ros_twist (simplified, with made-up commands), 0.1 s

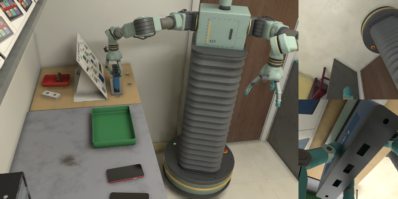R 208 -596 107, -1 2 -100, -35 94 2, 61, tips 0 -19 147, 42 25 148, -41 25 148. L 534 198 258, 0 0 -100, 0 -100 0, 142, tips 0 82 147, 71 -41 147, -71 -41 147. Base. Camera 1713 -145 929, -83 -13 -54, -18 98 3

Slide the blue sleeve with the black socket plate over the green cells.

right_twist: {linear: {x: 0.008, y: -0.003, z: -0.029}, angular: {x: 0.00, y: 0.00, z: 0.00}}
right_gripper: {position: 0.046}
right_thumb: {thumb_x: 0.000, thumb_y: 0.000, thumb_z: 0.000}
right_index: {index_x: 0.000, index_y: 0.000, index_z: 0.000}
right_middle: {middle_x: 0.000, middle_y: 0.000, middle_z: 0.000}
left_twist: {linear: {x: 0.000, y: 0.000, z: 0.000}, angular: {x: 0.00, y: 0.00, z: 0.00}}
left_gripper: {position: 0.142}
left_thumb: {thumb_x: 0.000, thumb_y: 0.000, thumb_z: 0.000}
left_index: {index_x: 0.000, index_y: 0.000, index_z: 0.000}
left_middle: {middle_x: 0.000, middle_y: 0.000, middle_z: 0.000}
cmd_vel: {linear: {x: 0.000, y: 0.000}, angular: {z: 0.00}}
